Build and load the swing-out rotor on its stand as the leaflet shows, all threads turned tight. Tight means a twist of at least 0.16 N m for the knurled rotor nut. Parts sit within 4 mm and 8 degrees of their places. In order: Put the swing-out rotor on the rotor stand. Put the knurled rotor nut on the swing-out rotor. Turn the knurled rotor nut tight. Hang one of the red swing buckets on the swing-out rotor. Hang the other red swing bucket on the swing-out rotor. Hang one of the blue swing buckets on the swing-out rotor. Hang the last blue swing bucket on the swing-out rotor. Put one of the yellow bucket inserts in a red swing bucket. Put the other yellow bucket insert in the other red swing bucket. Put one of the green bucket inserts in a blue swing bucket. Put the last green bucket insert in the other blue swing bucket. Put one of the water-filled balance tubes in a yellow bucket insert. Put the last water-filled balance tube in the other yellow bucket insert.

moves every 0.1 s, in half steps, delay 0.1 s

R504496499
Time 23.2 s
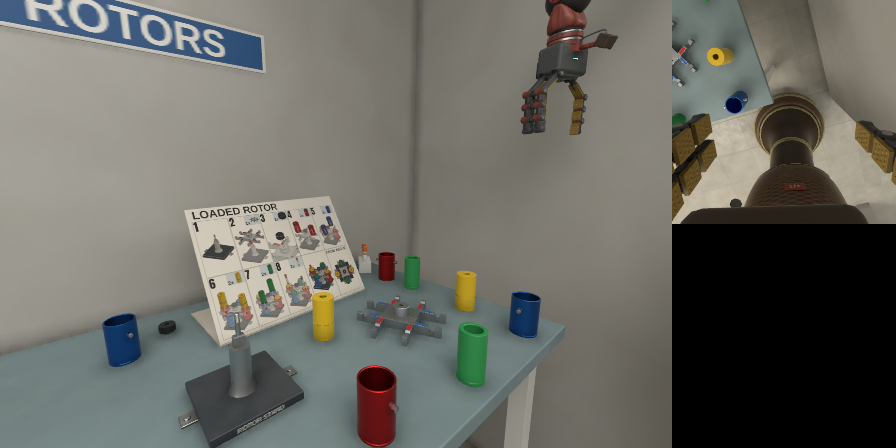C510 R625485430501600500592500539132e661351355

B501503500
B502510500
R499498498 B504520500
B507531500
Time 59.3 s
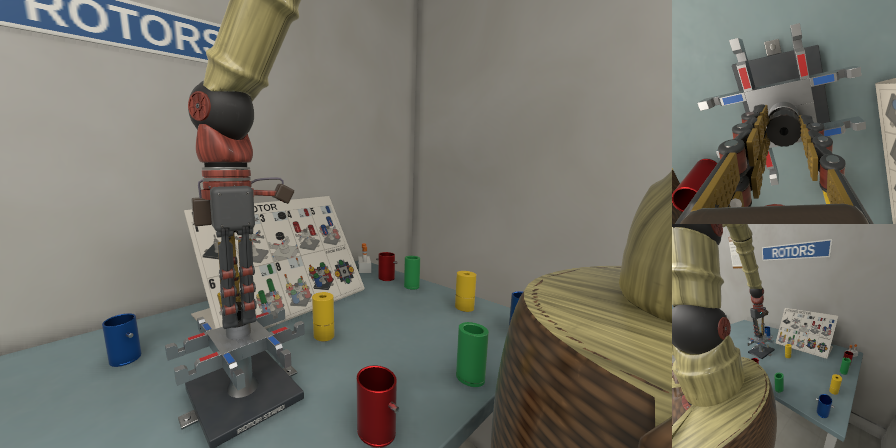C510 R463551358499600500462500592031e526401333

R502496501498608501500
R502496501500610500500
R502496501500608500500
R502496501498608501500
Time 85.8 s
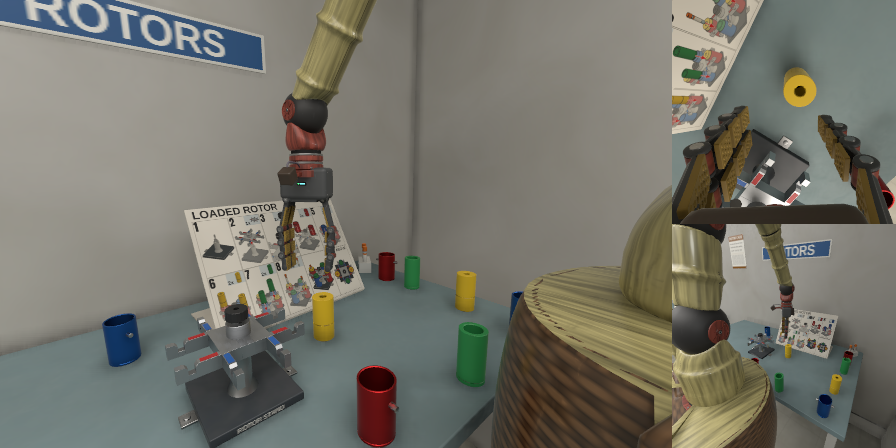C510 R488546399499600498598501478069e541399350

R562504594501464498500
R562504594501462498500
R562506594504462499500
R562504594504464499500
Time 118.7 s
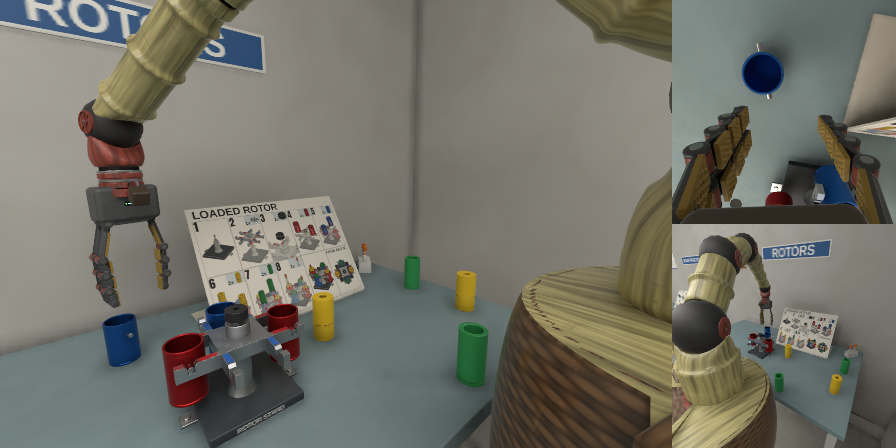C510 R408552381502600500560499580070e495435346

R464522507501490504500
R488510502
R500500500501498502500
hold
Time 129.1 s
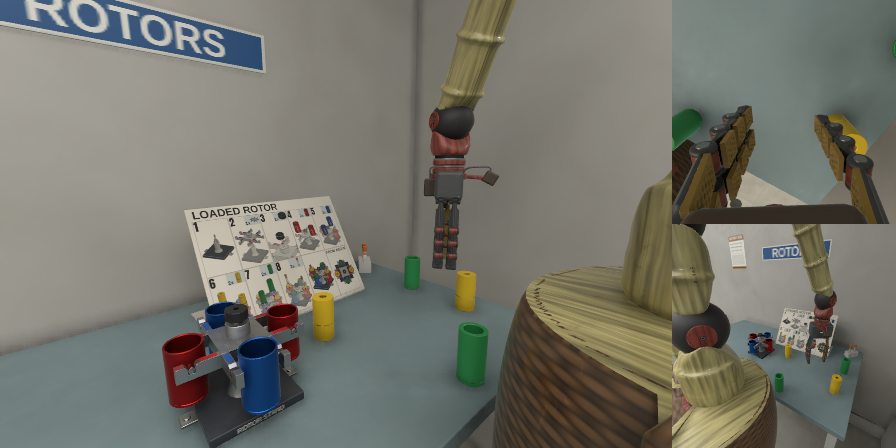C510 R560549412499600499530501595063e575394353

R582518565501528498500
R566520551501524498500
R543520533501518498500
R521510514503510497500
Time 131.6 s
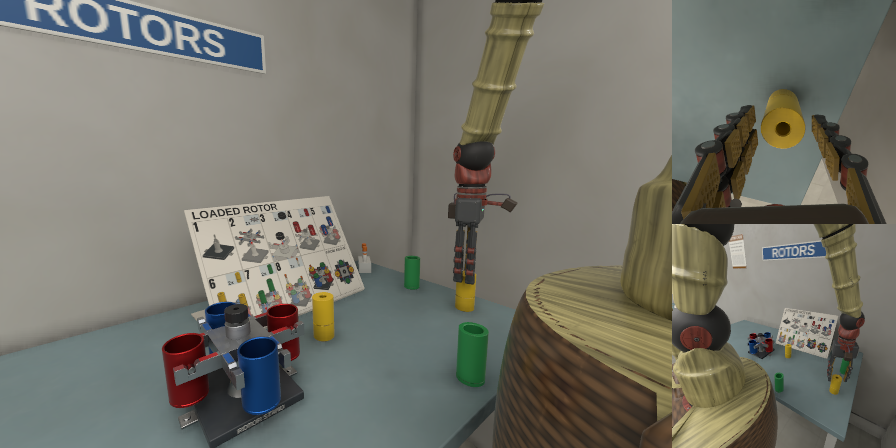C510 R579564429500600500552500585053e582406372

hold
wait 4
R501496496
hold
hold
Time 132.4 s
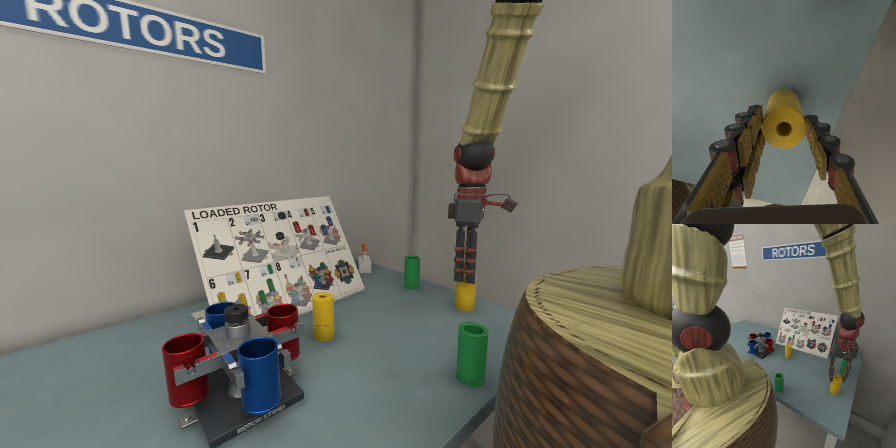C510 R579564428500600500552500585042e582406372

hold
R494476495
R484458490
R459444475
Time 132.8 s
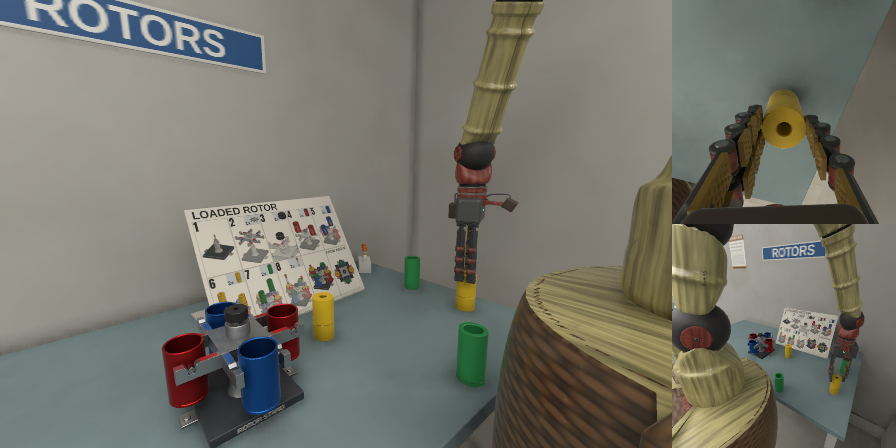C510 R578563428500600500552500585042e582405371

R435444459
R418446452
R413454449
R411460448
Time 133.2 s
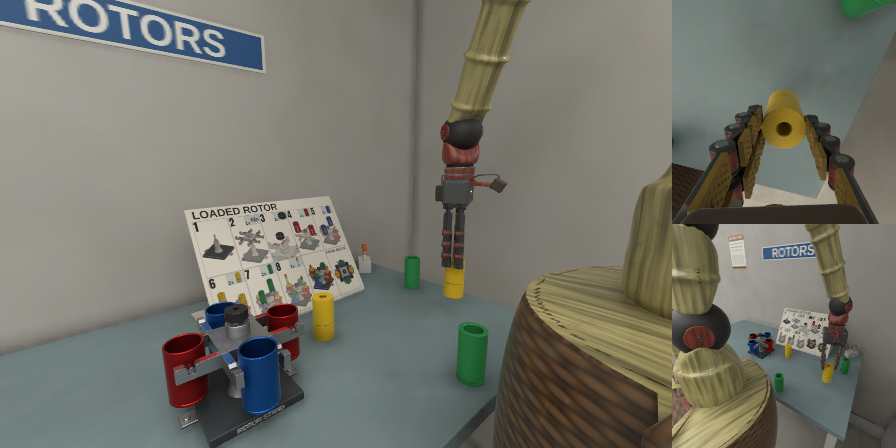C510 R566552421501600501552499585042e576397360

R411462448
R413464447
R413466447
R410470446
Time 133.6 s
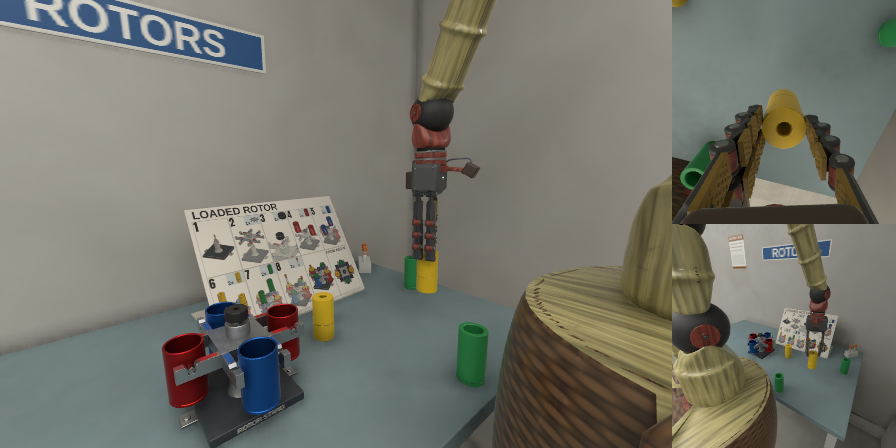C510 R547544410501600501552499585042e570392349

R410470446
R410472446
R410472446
R410474446
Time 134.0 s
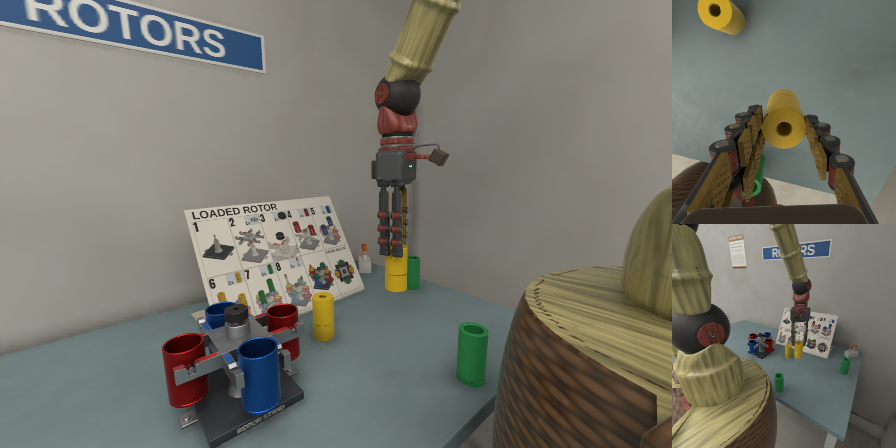C510 R528538399501600501552498585042e565389340

R410474446
R408476446
R408478446
R408480444
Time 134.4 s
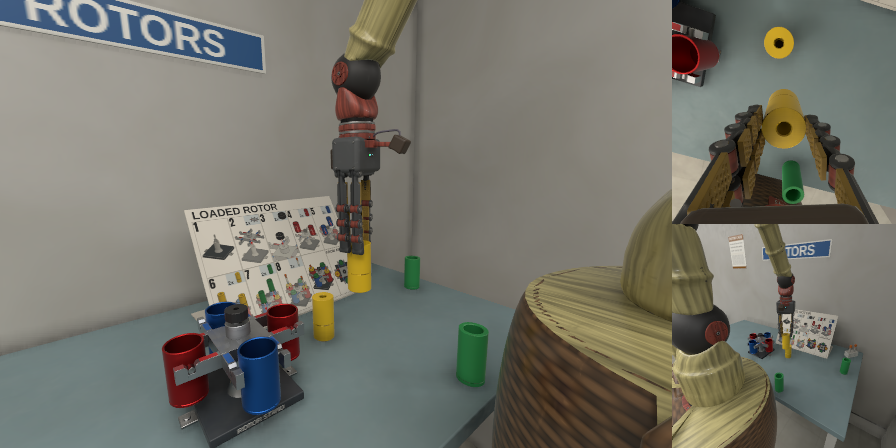C510 R508533387501600501552498585042e559388335

R410482444
R410484446
R416490450
R433498460
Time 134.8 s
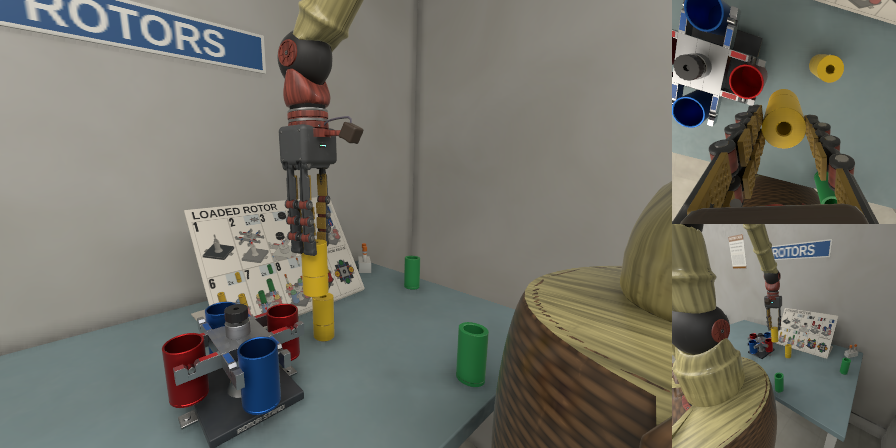C510 R488530376501600501552498585042e552389332

R456506474
R479504487
hold
hold
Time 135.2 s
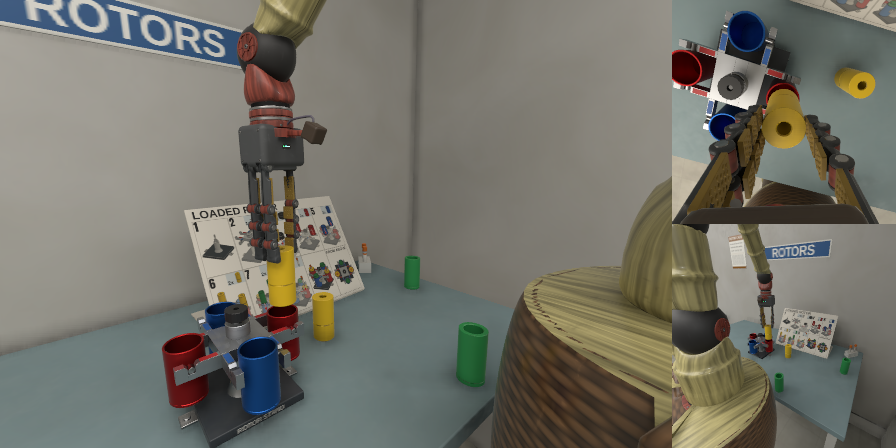C510 R478531370501600501552499585042e546391331

hold
hold
hold
hold
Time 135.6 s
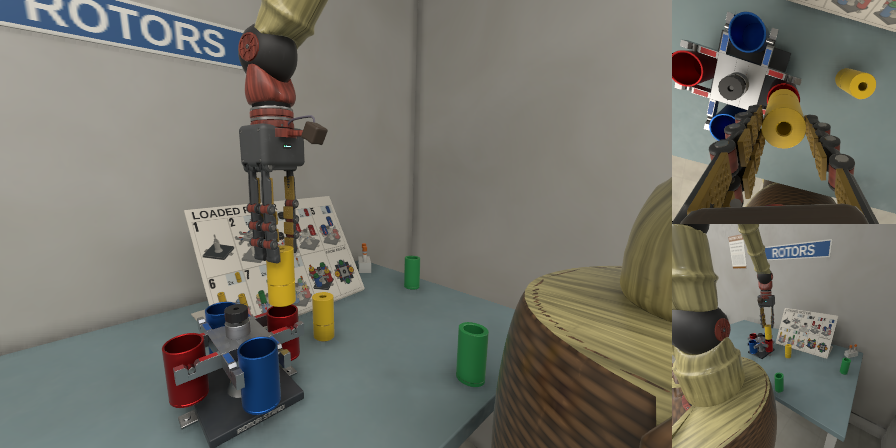C510 R478531370500600500552499585042e546391331

R504498499
hold
R504496499
hold
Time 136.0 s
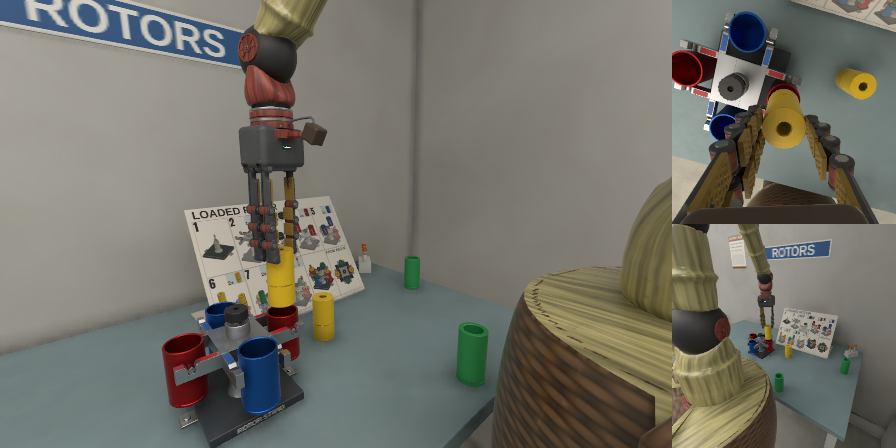C510 R478531370500600500552499585042e546391331

hold
R502500499
R500506500
R501512498
R501516498
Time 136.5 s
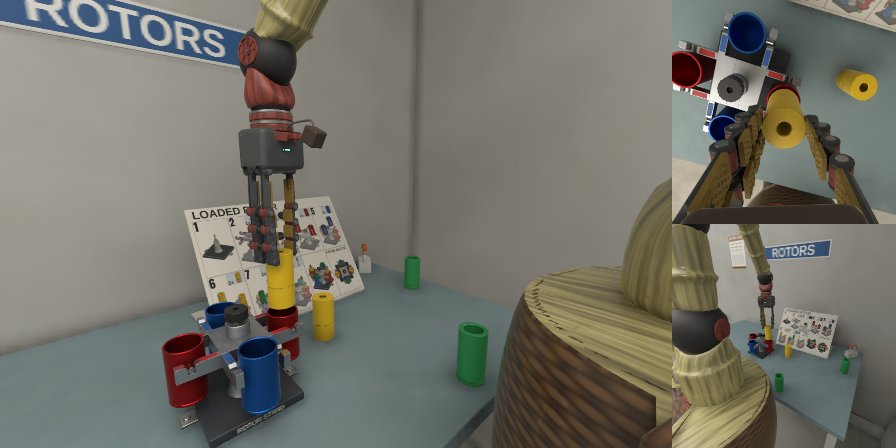C510 R477532370500600500552499585042e545391332

R504520499
R504522499
R502530499
R502538499
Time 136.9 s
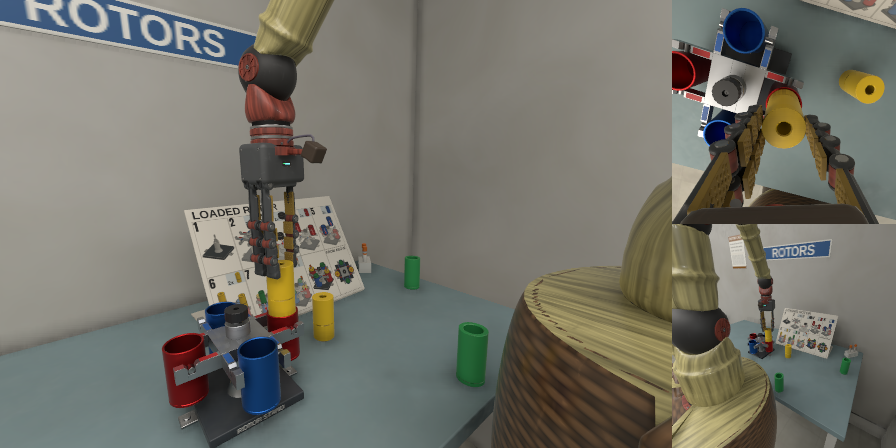C510 R477538370501600500552499585042e542393333

R502546499
R504546499
R502538499
R504530499
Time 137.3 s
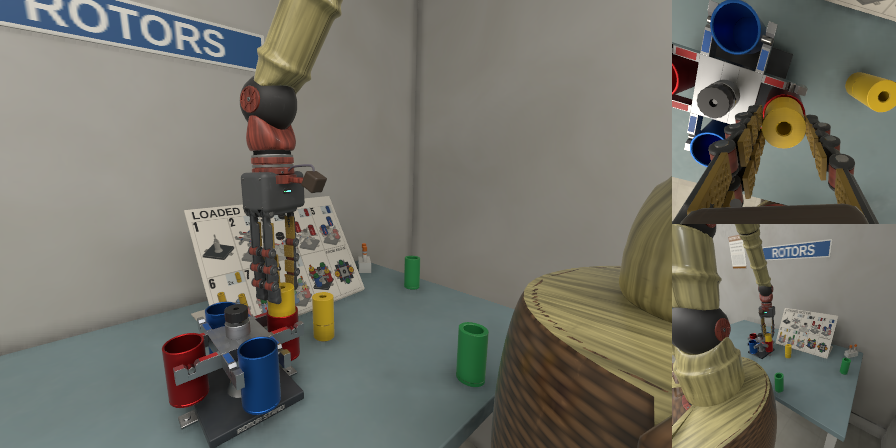C510 R477548370501600500552499585042e537398336

R504520499
R504512499
R502506499
R502502499
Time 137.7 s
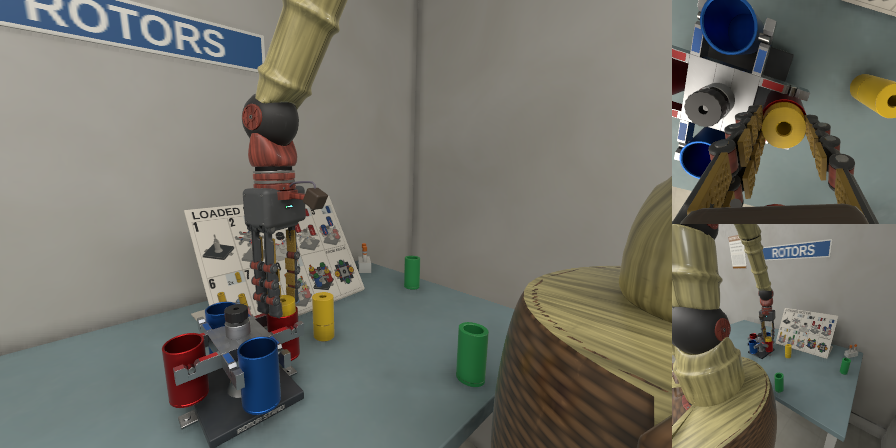C510 R477553370500600500552499585042e534400338

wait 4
R504496499
hold
hold
R503496497502500499513
hold
